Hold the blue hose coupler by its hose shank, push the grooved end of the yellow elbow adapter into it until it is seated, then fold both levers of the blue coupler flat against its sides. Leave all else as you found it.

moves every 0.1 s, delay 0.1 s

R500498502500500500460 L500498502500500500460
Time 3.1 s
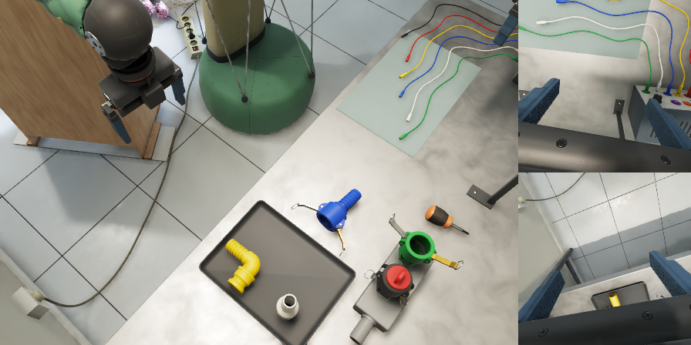C563 R454659358500600500573500569110e364601448 L631658415500600500572500569110e668618536

R502500499499500499460 L496500503500500500460
R504504495497499497460 L489502504500500500460
R508510489495499495460 L476505506500497502460
R513515482493499493466 L464508507500492506478
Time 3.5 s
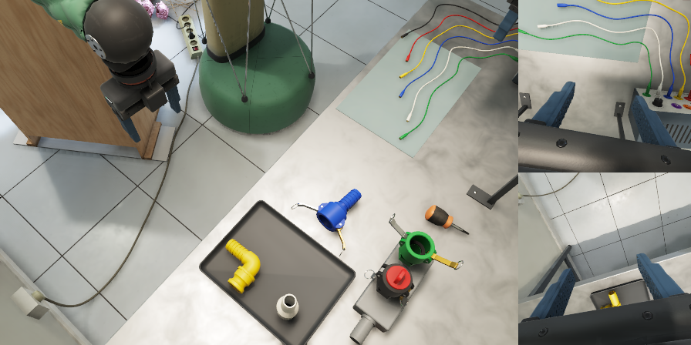C563 R455660356503600498572500569069e364602448 L628659416500600500572500569063e668618536

R518519477492498491500 L452514505500485510500
R520521473491498491500 L442518500500480514500
R520522472491498491500 L438520491500477517500e492527479
R520521472490498491500 L441521483501475518500e489528476
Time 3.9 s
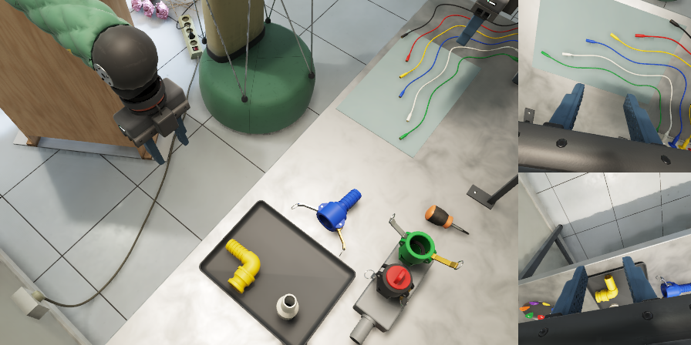C563 R463669345515598487570499571046e364611443 L607665416484599498553510584052e667624533

R520521472490498490500 L443522474501474519500e486531473
R520521473491498490500 L448521466500475518500e483533471
R520521473491498491500 L453521460500475518500e480535469
R520522474490498491500 L458521454500475518500e477535468
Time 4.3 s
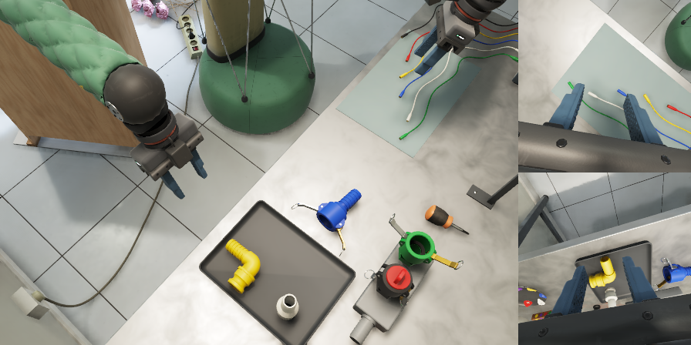C563 R471679333529593476568498573046e365620437 L584675404462592490516518597052e663635524

R521523475490498490500 L463522450500474518500e476536470
R520523476490498490500e506520488 L467521447499474518500e474534470
R519522479491498492500e510530483 L470520445499474518500e472534471
R517519483493499493500 L474519443499474518500e468533469
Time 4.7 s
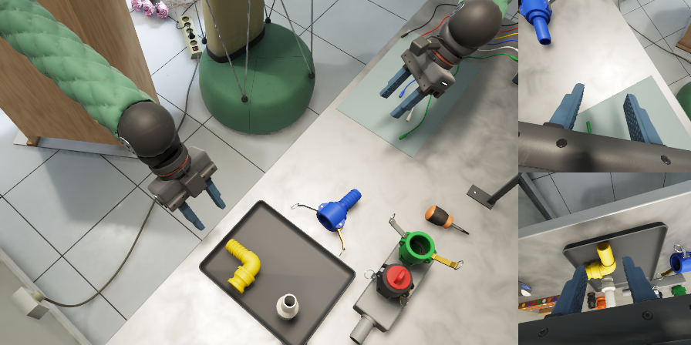C563 R480690322541584465565499576046e368628432 L568685382446580473475515596052e654648513

R513514488495499494500 L477519443500475517500e467530472
R508509493 L480519444499476516500
R505504498498500499500 L484517452499480513500
L489513460499485510500
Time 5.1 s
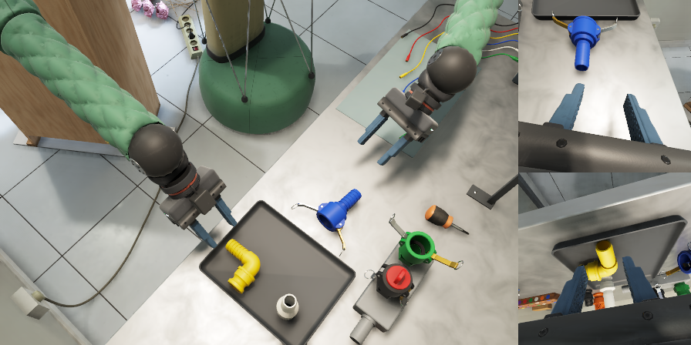C563 R485696317547579461564499577046e370636429 L559694358441567454442504581052e642659502

R500498502 L492510471499491506500
L494507480
L497503489
L500501496499499500500
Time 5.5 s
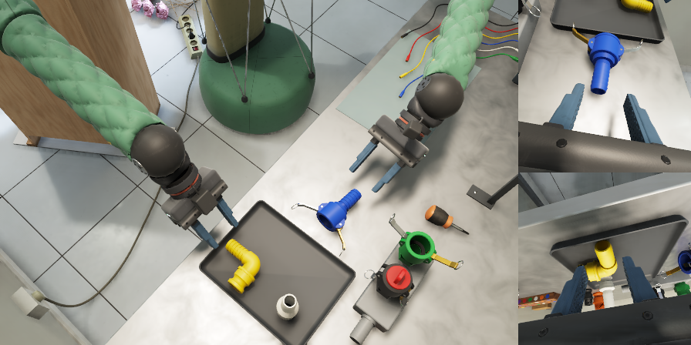C563 R485696317547579460565500576046e370636428 L555698346441562448433500575052e633664495

hold
hold
hold
R500498501
L500497502
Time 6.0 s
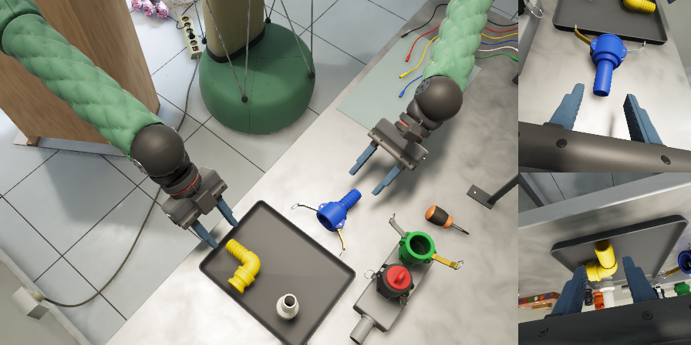C563 R485696317547579460565500576046e370636428 L555698346442562447433500574052e632665494

R500496502 L500496503
hold
L500497502
hold
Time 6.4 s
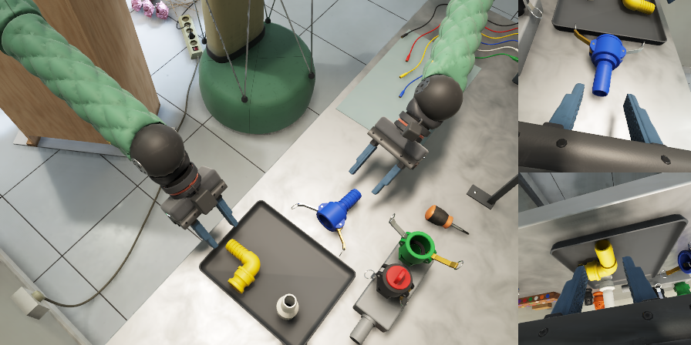C563 R485696317547579460565500576046e370636428 L555698346442562447433500574052e632664495

hold
R506508496 L494506494
R513518490 L488515488
R514523488 L485519485
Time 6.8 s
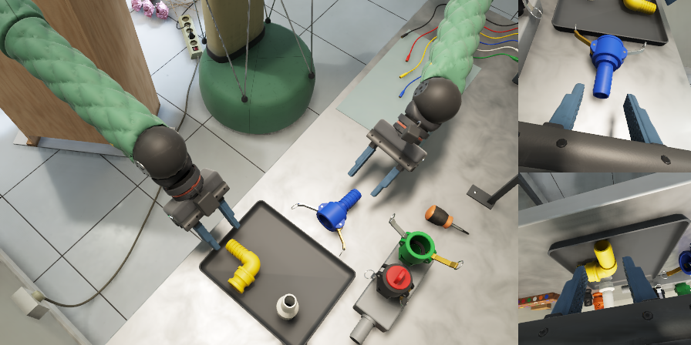C563 R487698316547579460564500577046e371638427 L554700344442562447433500574052e631665494

R513520490 L487515486
R509512495 L490508492
R506505498 L493504497
R502500500
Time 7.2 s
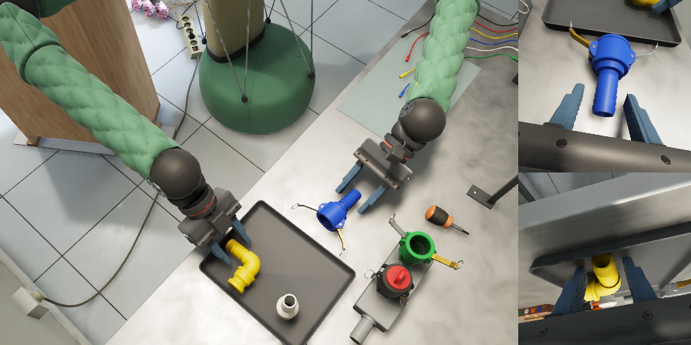C563 R492707311547579461564500576046e375649422 L549706339441562447433500574052e622669489

hold
R500499501
R500499501500500500460 L500498501500500500460
R500498501500500500460 L500498501500500500460
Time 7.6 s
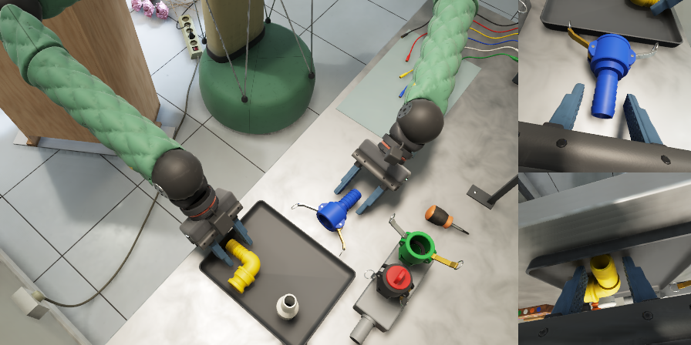C563 R492707311547579460564500576046e376650422 L548707338442562447433500574052e621669488

R500497501500500500460 L500498501500500500460
R500497502500500500462 L500498502500500500460
L500498502500500500476
hold
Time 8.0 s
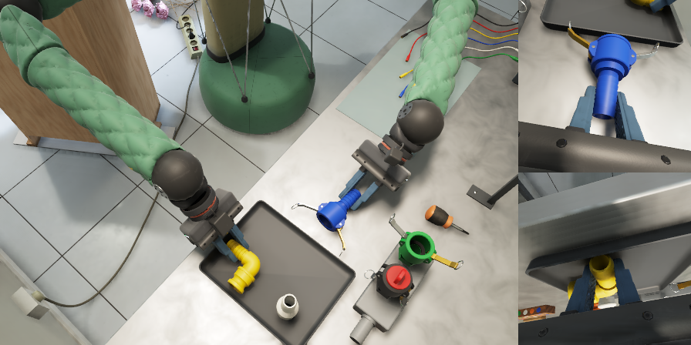C563 R492707311547579461564500576024e376650422 L548707338442562447433500574024e621670488

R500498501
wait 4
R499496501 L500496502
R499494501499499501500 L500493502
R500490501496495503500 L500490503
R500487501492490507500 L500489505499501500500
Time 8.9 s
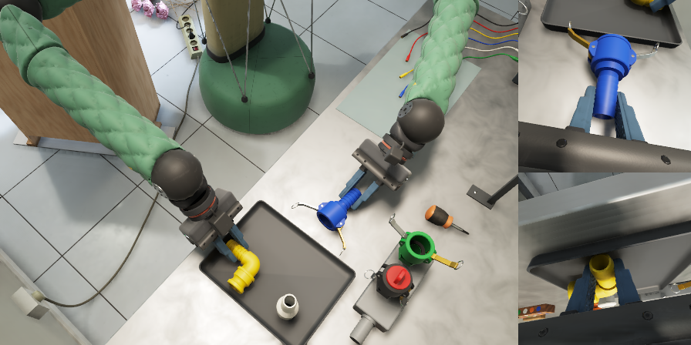C563 R492706311547579461563501577024e376650422 L548706338442562447433500574025e621669488

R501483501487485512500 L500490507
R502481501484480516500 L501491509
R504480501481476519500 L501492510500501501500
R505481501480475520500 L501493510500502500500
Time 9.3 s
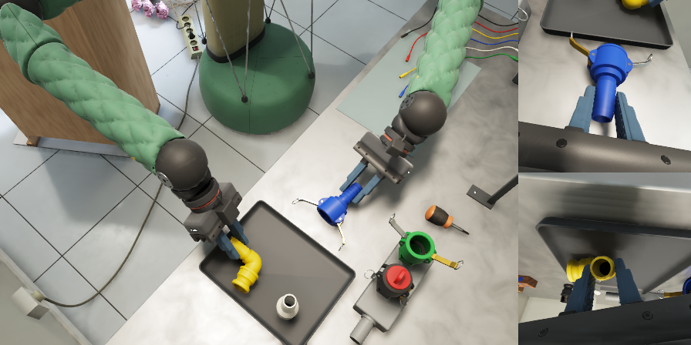C563 R492700311542579456540527588026e376650422 L549703341441562447433500575026e624667490

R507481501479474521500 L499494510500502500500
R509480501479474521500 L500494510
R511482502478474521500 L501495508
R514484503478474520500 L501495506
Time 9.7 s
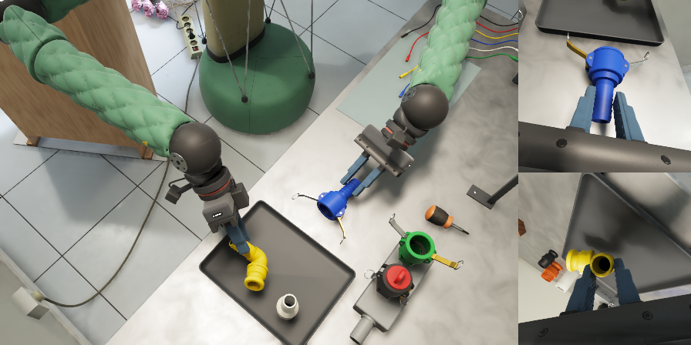C563 R496693311537577447493559581024e377652420 L548701344440562449435500576024e627667491

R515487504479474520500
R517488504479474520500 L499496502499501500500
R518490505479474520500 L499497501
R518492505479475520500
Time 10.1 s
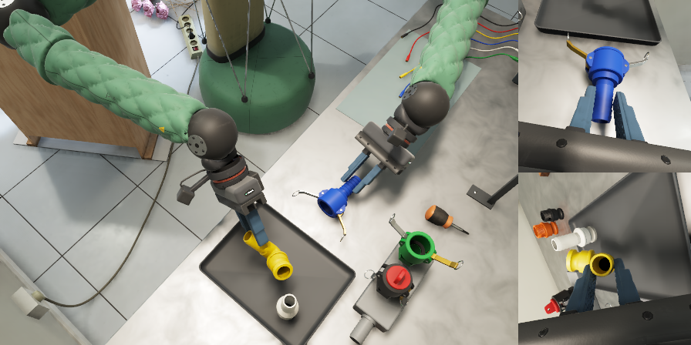C563 R503688312537570439447570548024e379654419 L549700345440561449436500577024e628666492

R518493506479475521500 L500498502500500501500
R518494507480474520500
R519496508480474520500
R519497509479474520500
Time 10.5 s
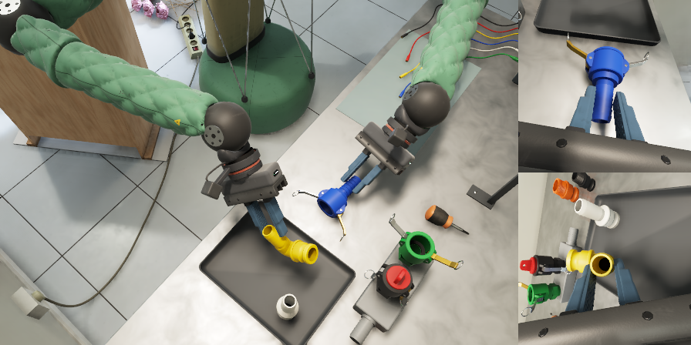C563 R510687314542562434418557501024e380657418 L549700345439561449436500577024e628667492

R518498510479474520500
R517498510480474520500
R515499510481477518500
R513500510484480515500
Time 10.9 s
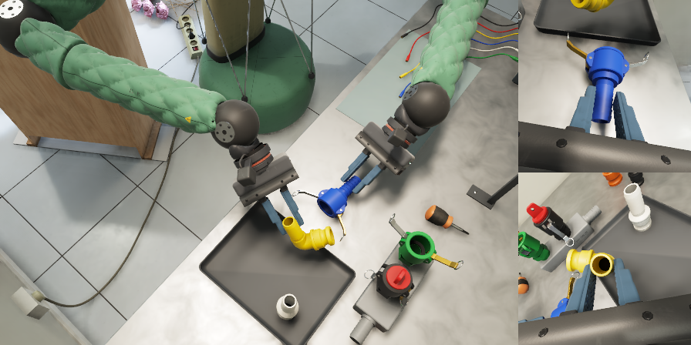C563 R518687317550556433414525456024e381658417 L549700345439561449436500577024e628667492

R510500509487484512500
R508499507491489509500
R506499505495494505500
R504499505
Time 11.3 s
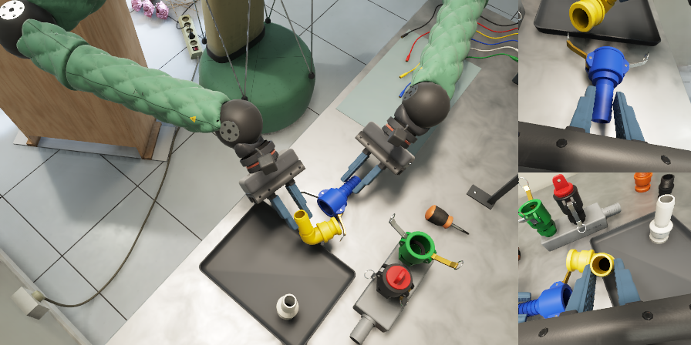C563 R522688320554553435423502437024e381658417 L549700345439561449436500577024e628667492

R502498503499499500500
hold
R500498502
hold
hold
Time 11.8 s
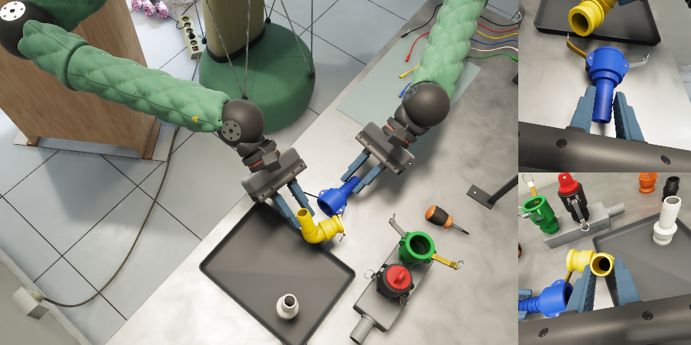C563 R523688321555553435424501436024e381659417 L549700345439561449436500577024e628667492

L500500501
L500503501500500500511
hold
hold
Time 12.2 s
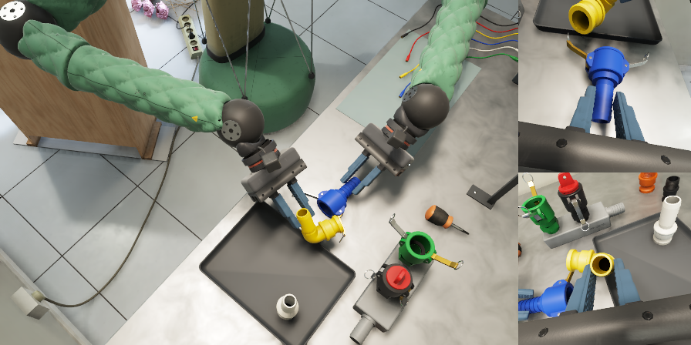C563 R523688321555553435424501436024e381659417 L549702345439561449436500577030e627668492

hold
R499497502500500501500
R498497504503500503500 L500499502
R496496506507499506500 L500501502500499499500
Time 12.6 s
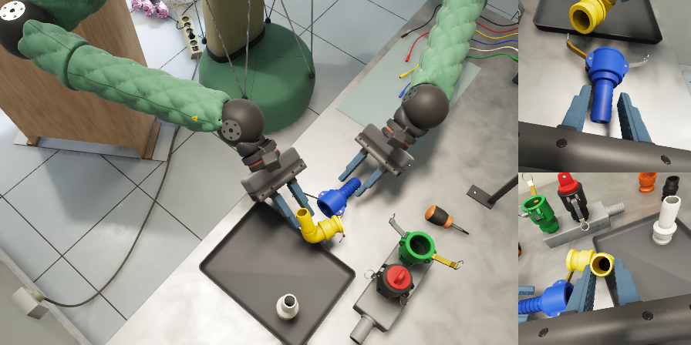C563 R523688321554554436423500436024e381659417 L549702345439561449436500577035e627668492

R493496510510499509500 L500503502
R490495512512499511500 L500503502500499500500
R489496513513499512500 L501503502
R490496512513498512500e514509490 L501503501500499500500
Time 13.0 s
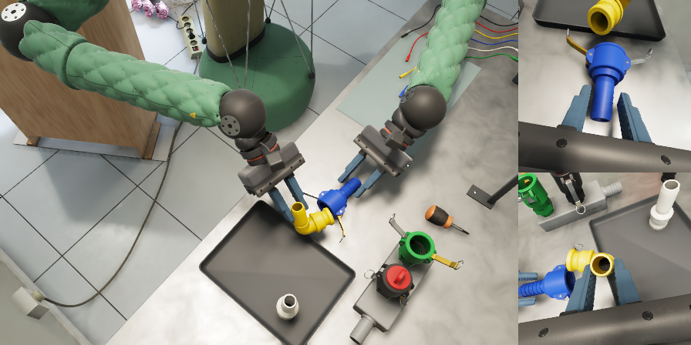C563 R519687325547570446424500434024e383659416 L549704345440562449435500576035e628668492

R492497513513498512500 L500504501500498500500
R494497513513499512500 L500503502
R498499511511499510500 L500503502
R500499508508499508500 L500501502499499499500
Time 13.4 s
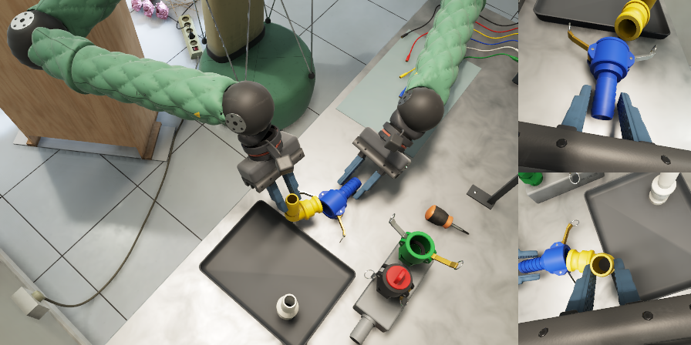C563 R516686330535585461426500433024e388661413 L549706345441562448433500575035e628669493

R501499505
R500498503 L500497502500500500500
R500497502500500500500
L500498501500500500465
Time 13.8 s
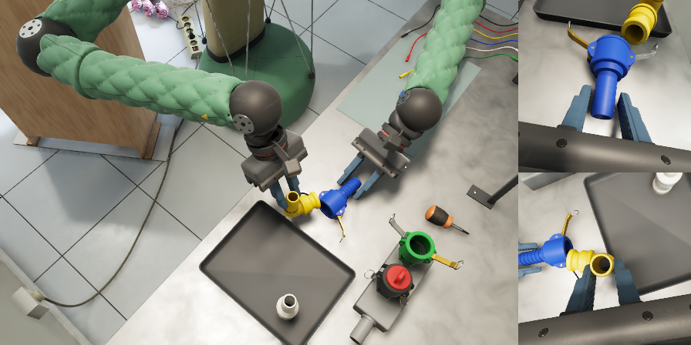C563 R516687331531589466427499432024e392664410 L549706345442562447433500574035e628668493

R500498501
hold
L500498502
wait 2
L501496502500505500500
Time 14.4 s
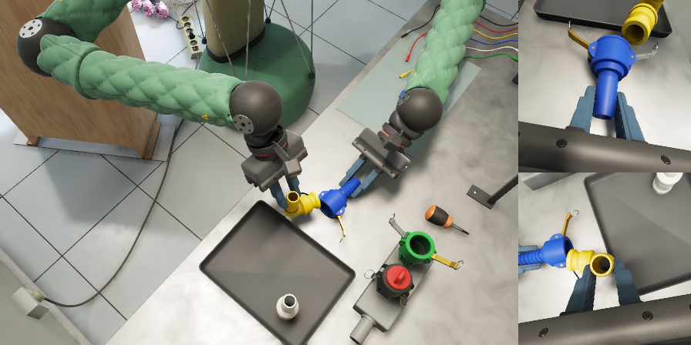C563 R516687331531589466427499432024e392664410 L549707345442562447433500574025e628669493

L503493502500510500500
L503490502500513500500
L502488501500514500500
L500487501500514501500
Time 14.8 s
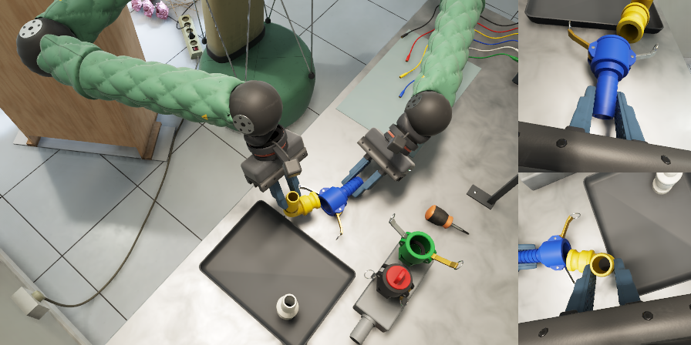C563 R516687331531589466427499432024e392664410 L550705345436562455443500582025e625671491

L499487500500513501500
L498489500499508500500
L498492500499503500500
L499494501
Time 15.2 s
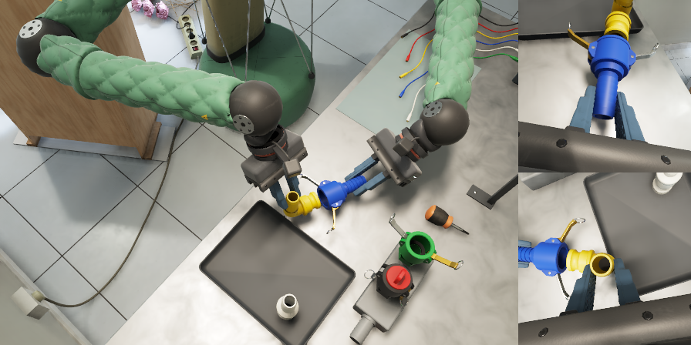C563 R516687331531589466427499432024e392664410 L549701345429562467458500591025e618670487

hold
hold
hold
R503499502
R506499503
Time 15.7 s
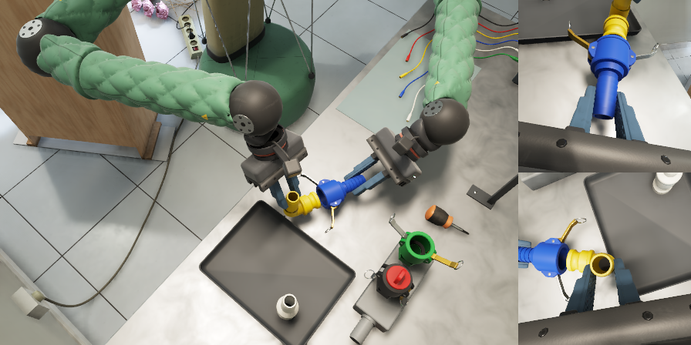C563 R516687331531589466427499432024e392664410 L549700345429562467458500591025e618670487

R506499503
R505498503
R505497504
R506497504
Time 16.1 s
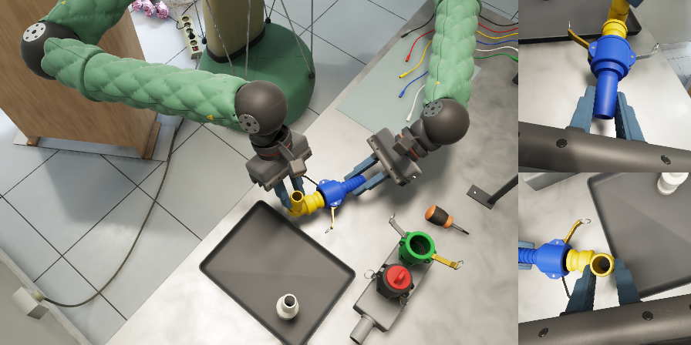C563 R519687332531589466427499432024e393665409 L549700345429562467458500591025e618670487

R507498505
R509498506
R511498507
R512498507
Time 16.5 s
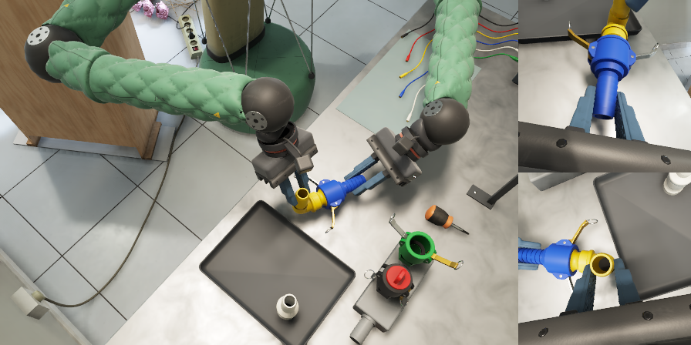C563 R522687333531589466427499432024e395666408 L549700345429562467458500591025e618670487

R512498507
R510498506
R506498504
hold
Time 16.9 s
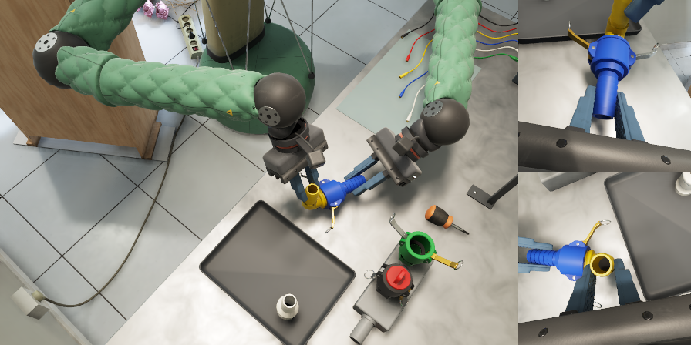C563 R526687335530589466427499432024e399669406 L549700345429562467458500591025e618670487

hold
hold
R501498502501500500532
hold
hold
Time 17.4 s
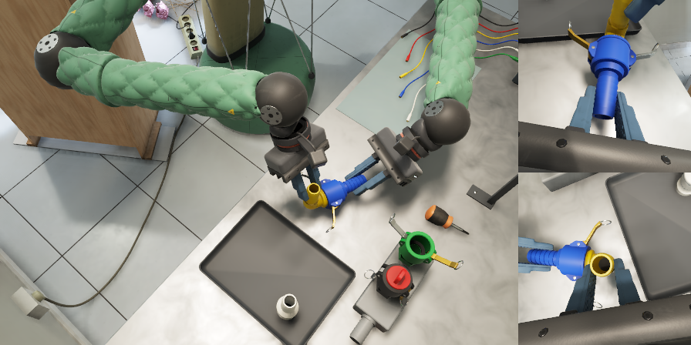C563 R526687335530589466427499432024e399669406 L550700345428562467458500591025e618670487

hold
R500498501
hold
R500496502
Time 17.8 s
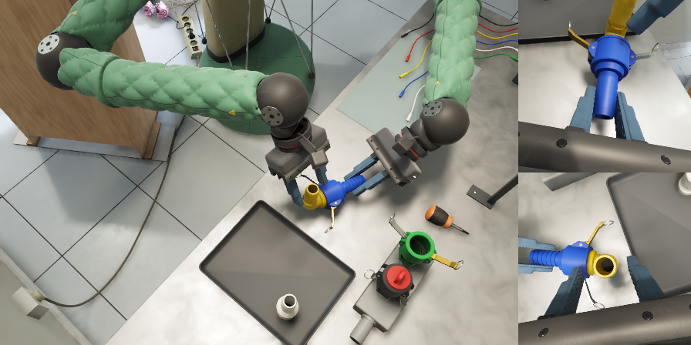C563 R527687335530589467427500432056e400669406 L549700345429562467458500591025e618670487

R499493502
R499488502
R500484501
R501481500502506499526 L500498502500499501500
